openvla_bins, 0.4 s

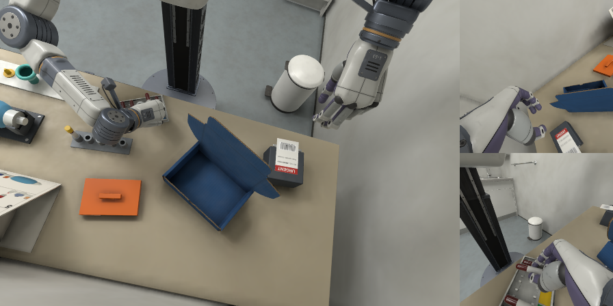R -263 -158 826, -32 -28 91, 94 -23 26, 1, tips 15 35 125, 16 59 126, 6 44 68, -10 42 60, -21 41 55. L 181 -88 490, -18 31 93, 20 -92 34, 30, tips 15 -24 124, 24 -69 125, 7 -70 125, -10 -40 66, -21 -39 60. Camera 1612, 18 -31 -93

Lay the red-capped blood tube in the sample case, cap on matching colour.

127 129 132 122 131 128 0 128 128 128 128 128 128 128 128 128 128 128 128 128 128 128 128 128 128 128 128 128 79 128 128 128 128 128 128 128 128 128 128 128 128 128 128 128
